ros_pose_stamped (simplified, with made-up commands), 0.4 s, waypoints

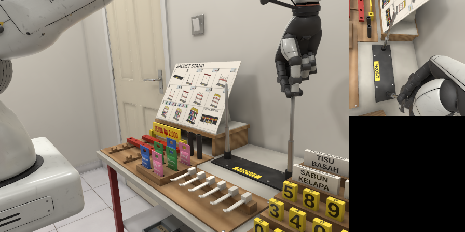R 745 -163 270, -29 -32 -90, 59 68 -43, 0, tips 22 61 175, 32 72 176, 8 69 174, -14 58 82, -30 58 74. Base. Camera 89 -514 376, 57 79 -22, 80 -60 -7
pose: {position: {x: 0.7450, y: -0.1629, z: 0.2704}, orientation: {x: -0.340, y: -0.914, z: 0.205, w: 0.083}}
gripper: {position: 0.0000}
thumb: {thumb_x: 0.0221, thumb_y: 0.0613, thumb_z: 0.1747}
index: {index_x: 0.0324, index_y: 0.0716, index_z: 0.1761}
middle: {middle_x: 0.0083, middle_y: 0.0686, middle_z: 0.1741}
ring: {ring_x: -0.0136, ring_y: 0.0578, ring_z: 0.0820}
little: {little_x: -0.0302, little_y: 0.0582, little_z: 0.0740}
base: {forward: 0.0000, left: 0.0000, turn_left: 0.000}

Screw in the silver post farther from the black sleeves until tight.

pose: {position: {x: 0.7481, y: -0.1600, z: 0.2713}, orientation: {x: -0.646, y: -0.732, z: 0.162, w: 0.143}}
thumb: {thumb_x: 0.0252, thumb_y: 0.0863, thumb_z: 0.1638}
index: {index_x: 0.0300, index_y: 0.0620, index_z: 0.1719}
middle: {middle_x: 0.0077, middle_y: 0.0609, middle_z: 0.1697}
ring: {ring_x: -0.0140, ring_y: 0.0601, ring_z: 0.0800}
little: {little_x: -0.0305, little_y: 0.0597, little_z: 0.0720}
base: {forward: 0.0001, left: 0.0001, turn_left: 0.000}
